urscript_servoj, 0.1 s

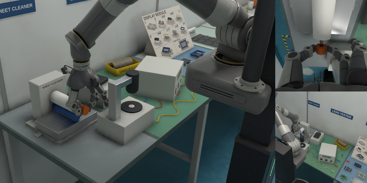R joints -74 54 -46 106 40 53 74, 478 326 121, 1 -1 -100, 1 -100 1, 27, tips 0 -26 175, 30 100 175, 0 24 177, -30 95 176. Torso joints 866. Base. Camera -319 1040 769, 53 -70 -47, -78 -62 3
servoj([-1.2891, 0.9399, -0.8051, 1.8520, 0.7055, 0.9184, 1.2833])
rq_move(209)
set_thumb([0.000, -0.026, 0.175])
set_index([0.030, 0.100, 0.175])
set_middle([0.000, 0.024, 0.177])
set_ring([-0.030, 0.095, 0.176])
set_torso([0.866])
set_base([0.000, 0.000, 0.0000])

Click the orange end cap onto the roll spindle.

servoj([-1.2798, 0.9463, -0.8039, 1.8376, 0.7007, 0.9254, 1.2827])
rq_move(234)
set_thumb([0.000, 0.000, 0.164])
set_index([0.030, 0.099, 0.175])
set_middle([0.000, -0.017, 0.157])
set_base([0.000, 0.000, -0.0004])
